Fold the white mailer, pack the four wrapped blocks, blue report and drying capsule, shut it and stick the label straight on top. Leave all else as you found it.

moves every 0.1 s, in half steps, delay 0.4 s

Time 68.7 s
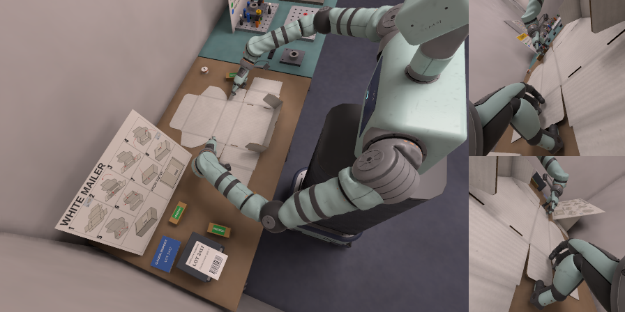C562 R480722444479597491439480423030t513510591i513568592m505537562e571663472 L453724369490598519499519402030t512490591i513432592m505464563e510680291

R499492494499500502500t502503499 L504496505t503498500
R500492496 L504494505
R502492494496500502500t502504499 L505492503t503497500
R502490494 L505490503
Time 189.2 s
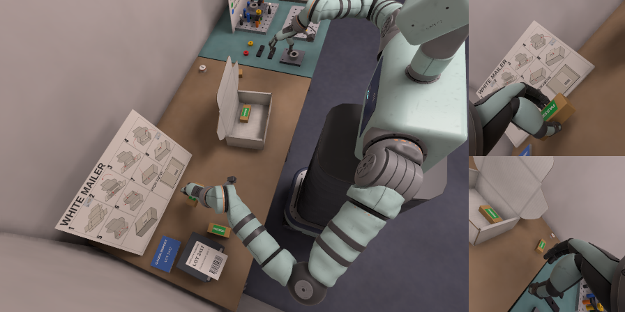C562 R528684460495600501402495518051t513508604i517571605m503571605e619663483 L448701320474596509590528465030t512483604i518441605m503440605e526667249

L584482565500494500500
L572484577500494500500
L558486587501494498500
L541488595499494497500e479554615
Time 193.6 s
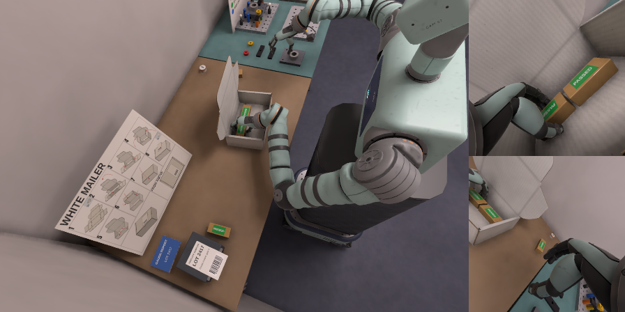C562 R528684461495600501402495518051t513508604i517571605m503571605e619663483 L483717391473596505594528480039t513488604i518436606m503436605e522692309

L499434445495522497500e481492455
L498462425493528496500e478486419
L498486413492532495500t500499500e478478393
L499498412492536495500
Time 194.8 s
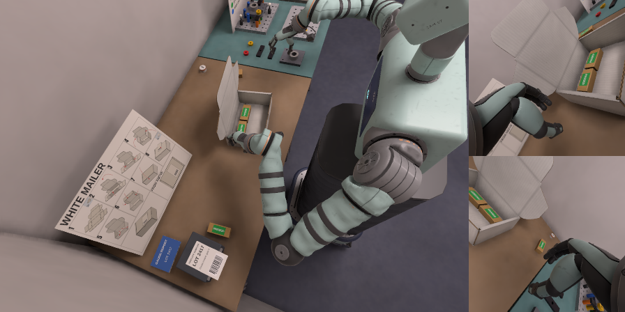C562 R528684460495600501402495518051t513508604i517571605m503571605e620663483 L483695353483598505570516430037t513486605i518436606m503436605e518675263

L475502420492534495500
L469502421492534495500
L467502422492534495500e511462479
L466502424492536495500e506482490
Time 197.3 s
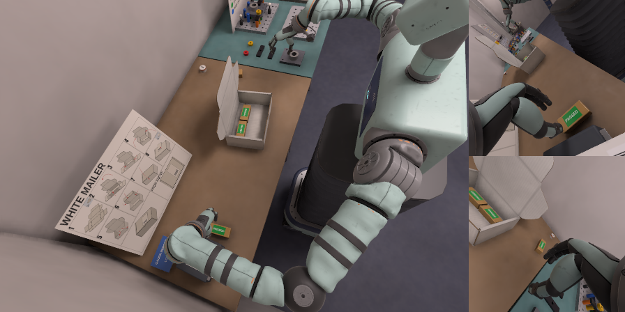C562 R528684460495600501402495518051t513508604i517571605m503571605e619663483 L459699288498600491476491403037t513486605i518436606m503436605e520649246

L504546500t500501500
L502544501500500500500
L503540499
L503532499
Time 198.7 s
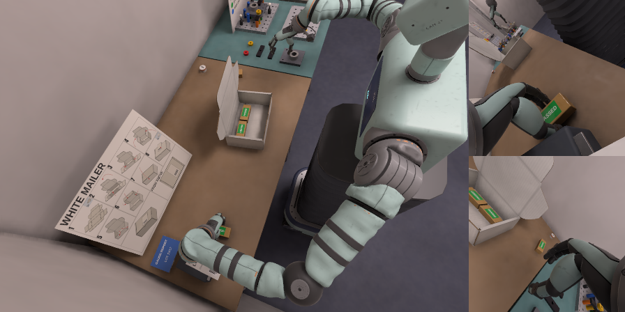C562 R528684460495600501402495518051t513508604i517571605m503571605e619663483 L462719288497599490472489404041t513488604i518434606m503434605e521660249

hold
Lt500495500i500506500m500505500
Lt500495500i500506500m500505500
Lt500496500i500502500m500500499
Lt500498499i499504499m500502499
Lt501490498i499508498m500504499
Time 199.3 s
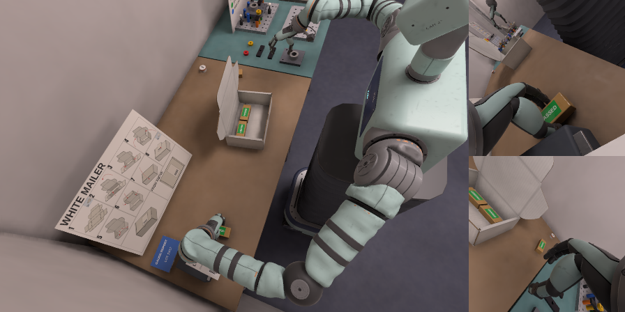C562 R528684460495600501402495518051t513508604i517571605m503571605e619663483 L462719288497599490472489404033t513484605i518438606m504437606e521660249

Lt501482495i499513496m500507498
Lt502480495i500514496m500507498
Lt502480495i500515496m500507498
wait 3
L502472504
L505446510
L511432528502494501500
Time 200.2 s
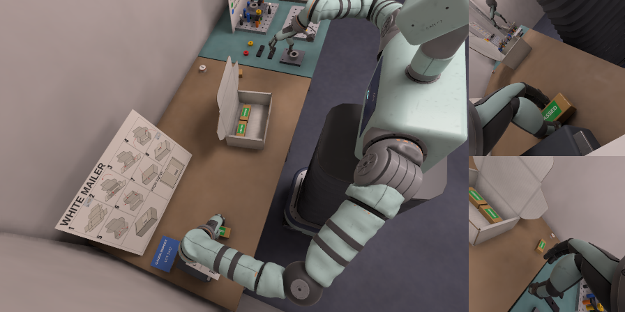C562 R528684460495600501402495518051t513508604i517571605m503571605e619663483 L462719288497599490472489404029t513482604i518440605m503440605e521660249

L518430547502484501500
L525448568502474501500
L531472586503468502500
L534484592504464500500
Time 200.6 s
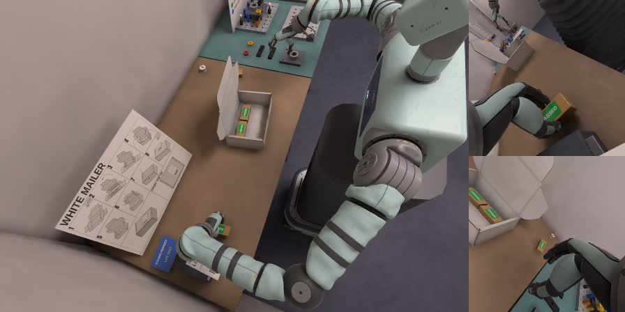C562 R528684460495600501402495518051t513508604i517571605m503571605e619663483 L463708293497599490476489403029t513482604i518441605m503440605e521655246

L534488592504462500500
L533486594505462503500
L534486595505462503500
L534486595506464502500
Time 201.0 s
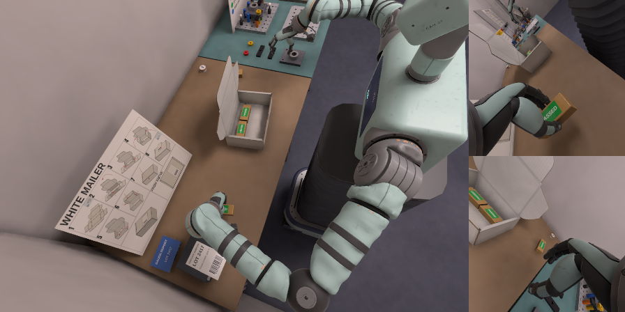C562 R528684460495600501402495518051t513508604i517571605m503571605e619663483 L469703311499600490501490400029t513482604i518441605m503440605e522653245

L533486594506464502500e474530538
L533486594505462503500e472538548
L534486595505462503500
L535484594505464503500
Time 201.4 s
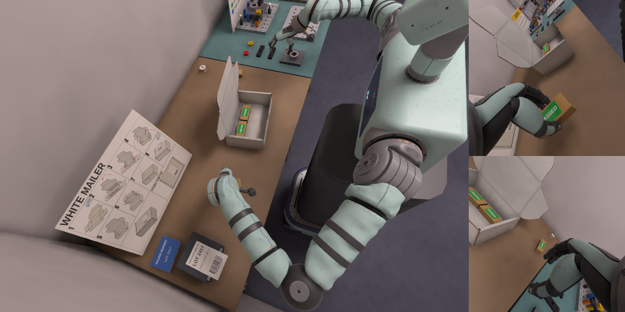C562 R528684460495600501402495518051t513508604i517571605m503571605e619663483 L476701332499600493529493405029t513482604i518441605m503440605e519655249

L534486592503464502500
L534486592503462502500
L534486592505462503500
L534484592505464503500e479534612
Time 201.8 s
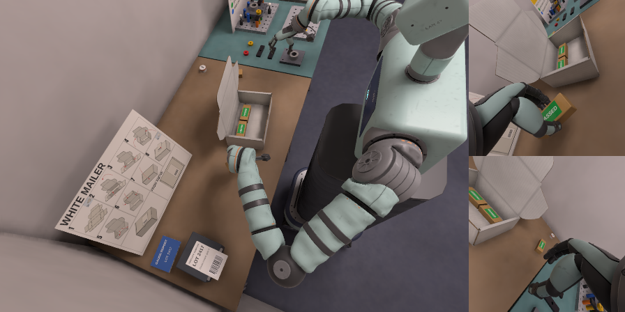C562 R528684460495600501402495518051t513508604i517571605m503571605e619663483 L482700350499600495552496415029t513482604i518441605m503440605e511663261

L534486592503464502500
L535486591503462502500
L535486591503462502500
L533488590503464502500
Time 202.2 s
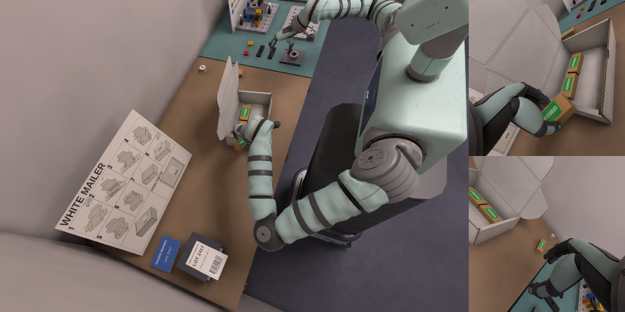C562 R528684460495600501402495518051t513508604i517571605m503571605e619663483 L489698374499600497576499436029t513482604i518441605m503440605e504670284

L533488590503464502500
L532498587503464502500e525492613
L531514579503468502500e523480595
L519544548503480502500e519494552
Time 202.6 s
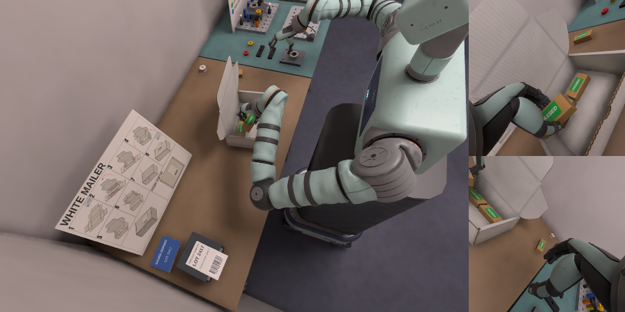C562 R528684461495600501402495518051t513508604i517571605m503571605e619663483 L496696395498600499592502460029t513482604i518441605m503440605e505674311

L508568517503490499500e514510511
L503574499e509516496
L502564494e507514493
L502546494e504510493
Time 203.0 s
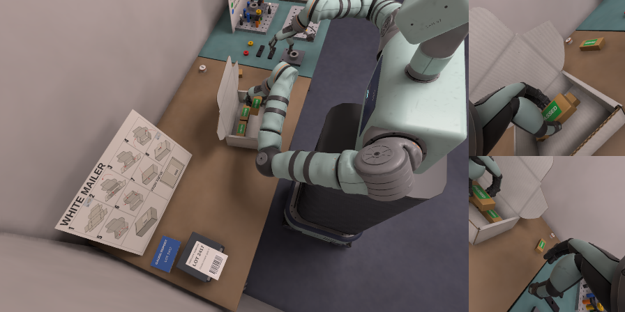C562 R528684461495600501402495518051t513508604i517571605m503571605e619663483 L500701409496600500597504478029t513482604i518441605m503440605e510672331

L500528496
L501512498
hold
L500498496
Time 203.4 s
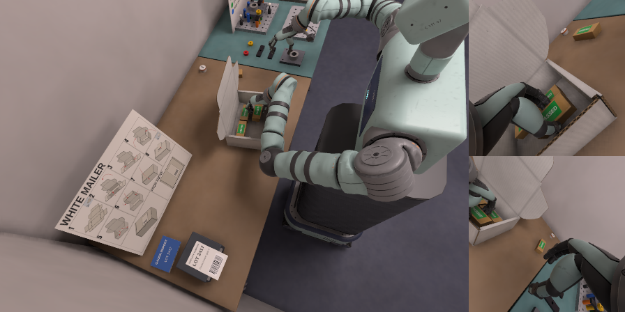C562 R528684460495600501402495518051t513508604i517571605m503571605e619663483 L501716410497600500598503480029t513482604i518441605m503440605e512675331

hold
L499500497t501484496i499510498m500504499
Lt500495499i500503499m500501499
Lt500501500i500499500m500499500
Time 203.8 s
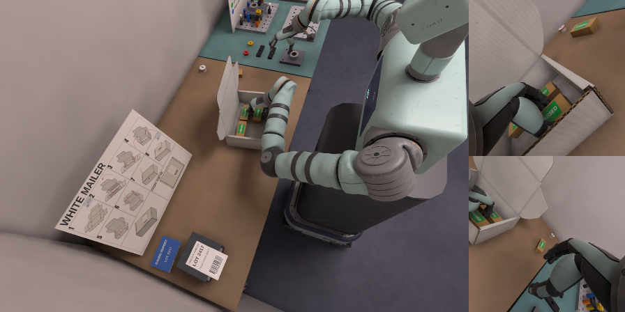C562 R528684461495600501402495518051t513508604i517571605m503571605e619663483 L501718410497600500598503480029t513482604i518441605m503440605e512675330

L499498497500500500500t500501500i500499500m500498500
Lt500502500i500498500m500497500
Lt500502500i500498500m500497500
Lt500503500i500498500m500496500
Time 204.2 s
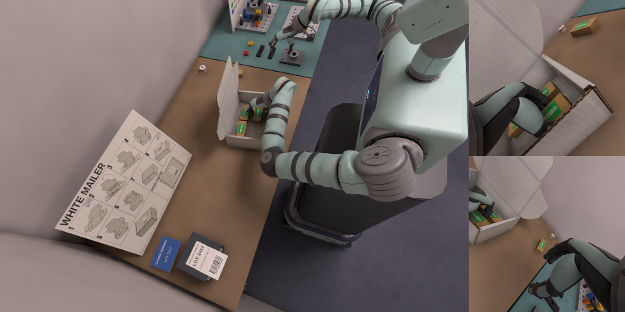C562 R528684461495600501402495518051t513508604i517571605m503571605e619663483 L501718410497600500598503480031t513484604i518439605m503440605e512675330

Lt500502500m500496500
Lm500495501
hold
hold
L501474498m500496500
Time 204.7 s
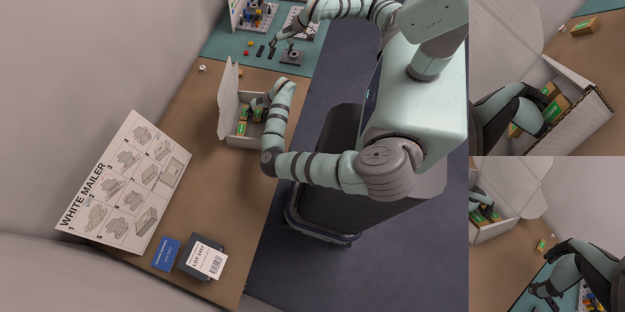C562 R528684461495600501402495518051t513508604i517571605m503571605e619663483 L501718410497600500598503480036t513486604i518437605m503438604e512675330

L501448498
L500422496i500499500m500501500
L501406491t500499500e487478506
L494414468500504500500e469468482
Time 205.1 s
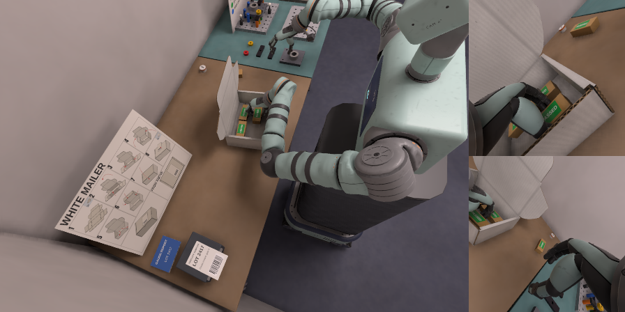C562 R528684461495600501402495518051t513508604i517571605m503571605e619663483 L501714410497600500598503480038t513486604i518437605m503434605e512675330

L485434438500506500500e456466450
L477458414500508500500e459480422
L473476400499510502500
L474486396497510501500
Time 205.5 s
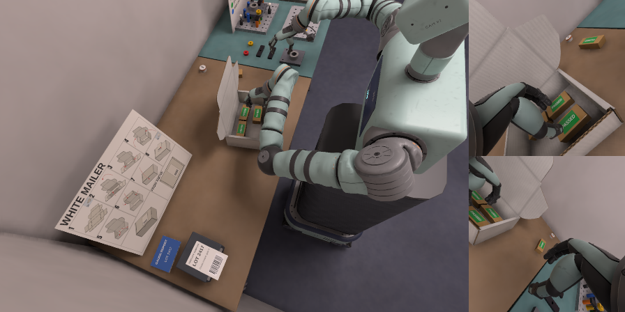C562 R528684461495600500402495518051t513508604i517571605m503571605e619663483 L499696405497600501597504478037t513486604i518436605m503435605e508671329

L476486397498510499500
L475486398498510499500
L473488397498508499500
L474488396500508500500e521498385
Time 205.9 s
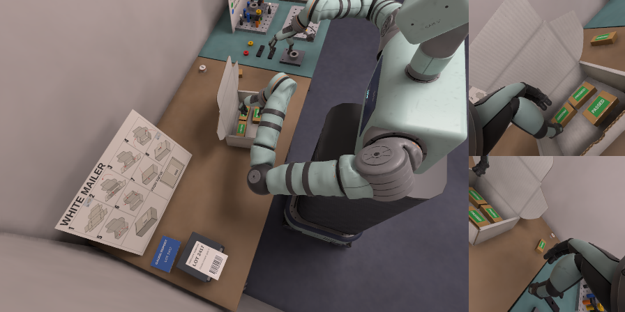C562 R528684460495600501402495518051t513508604i517571605m503571605e619663483 L494691384496600502595504470037t513486604i518436605m503436605e501668309

L474488396500510500500e531494384
L474488396497510501500e535480385
L476486397499510502500
L475486398500510500500
